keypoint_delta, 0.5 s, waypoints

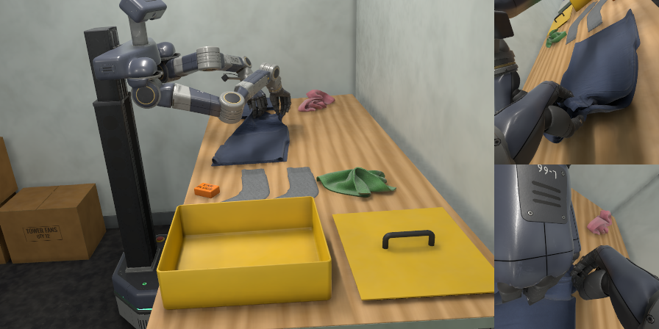R 91 560 1957, 0 100 0, 39 0 92, 0, tips 16 51 119, 21 60 126, 3 57 125, -13 51 122, -28 53 109. L -13 561 1960, 2 100 -4, -42 4 91, 5, tips 16 -41 122, 21 -61 125, 4 -61 125, -13 -56 121, -28 -58 109. Base. Camera 639, -3 38 93, 100 8 0

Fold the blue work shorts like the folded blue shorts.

R500480482500500500500500500t505524484i499474488m501489494r500501500l500500500 L500478473498499506494501514t501485494i499511496m501504499r500501500l500499500 B500500500
